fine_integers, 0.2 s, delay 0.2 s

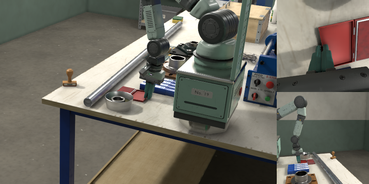R 276 -104 776, 12 0 -99, 99 0 12, 5. Camera -327 1616 1543, 33 -86 -38, -92 -38 7
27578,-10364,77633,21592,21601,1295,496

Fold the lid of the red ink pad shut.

27852,-10354,78875,22483,22512,-658,0
